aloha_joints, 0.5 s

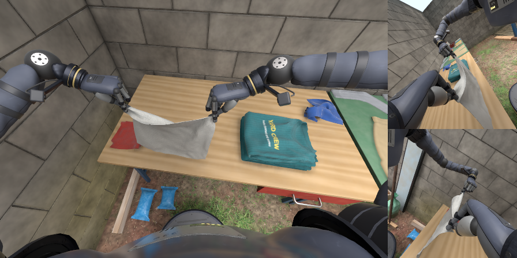R joints 113 56 -123 115 -25 37 115, 416 -90 1127, -12 35 -93, 10 94 34, 0, tips 7 51 121, 19 36 120, 6 46 63, -10 43 56, -22 42 51. L joints 59 56 -51 95 125 -77 -61, 482 187 1128, -5 -33 -94, 6 94 -34, 0, tips 7 -49 123, 19 -40 122, 6 -46 62, -10 -43 56, -22 -42 51. Torso joints 797. Base. Head -5 55. Camera 122 -6 1497, 57 -5 -82, -9 -100 0
[1.033, 0.982, -0.886, 1.665, 2.174, -1.341, -1.072, 0.00, 0.007, -0.049, 0.123, 0.019, -0.040, 0.122, 0.006, -0.046, 0.062, -0.010, -0.043, 0.056, -0.022, -0.042, 0.051, 1.973, 0.969, -2.155, 2.015, -0.437, 0.638, 2.001, 0.00, 0.007, 0.051, 0.121, 0.019, 0.036, 0.120, 0.006, 0.046, 0.063, -0.010, 0.043, 0.056, -0.022, 0.042, 0.051, 0.797, 0.000, 0.000, 0.000, -0.087, 0.960]

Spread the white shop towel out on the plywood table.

[0.929, 1.157, -0.843, 1.877, 2.261, -1.330, -1.017, 0.00, 0.016, -0.062, 0.119, 0.020, -0.032, 0.118, 0.006, -0.045, 0.063, -0.011, -0.043, 0.055, -0.022, -0.042, 0.050, 2.032, 0.988, -2.222, 2.207, -0.451, 0.567, 2.140, 0.00, 0.016, 0.059, 0.119, 0.020, 0.033, 0.118, 0.006, 0.045, 0.063, -0.011, 0.043, 0.056, -0.021, 0.041, 0.051, 0.797, 0.000, 0.000, 0.000, -0.085, 0.960]
